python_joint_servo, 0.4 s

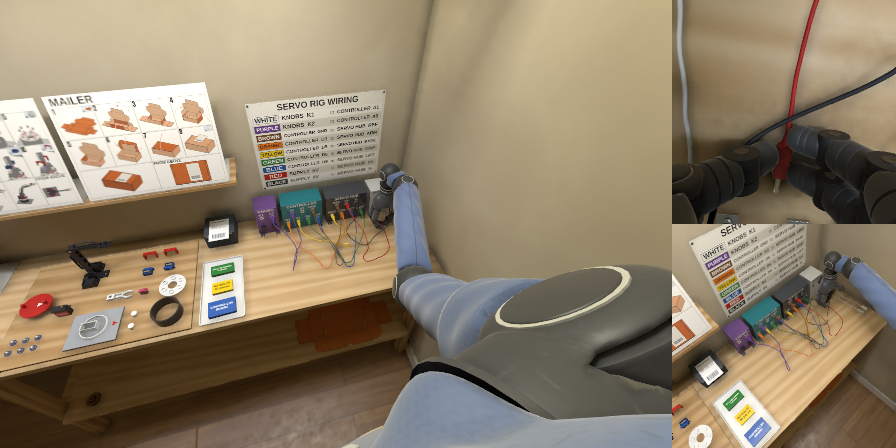R joints 30 20 35 58 -35 -94 -78, 782 -730 22, 1 0 -100, 28 96 0, 5, tips 0 -16 176, 15 11 177, -15 13 178. Torso joints 925. Base. Head -34 45. Camera 124 -53 943, 59 -39 -71, -55 -83 0
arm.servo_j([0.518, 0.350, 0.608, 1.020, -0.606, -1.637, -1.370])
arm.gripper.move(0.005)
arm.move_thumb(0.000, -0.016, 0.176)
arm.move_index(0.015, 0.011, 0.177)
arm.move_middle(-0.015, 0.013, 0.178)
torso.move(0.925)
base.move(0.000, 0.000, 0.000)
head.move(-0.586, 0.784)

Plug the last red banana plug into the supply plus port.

arm.servo_j([0.520, 0.346, 0.616, 1.023, -0.609, -1.642, -1.371])
arm.gripper.move(0.018)
arm.move_thumb(0.000, -0.021, 0.177)
arm.move_index(0.015, 0.020, 0.178)
arm.move_middle(-0.015, 0.020, 0.178)
head.move(-0.584, 0.784)
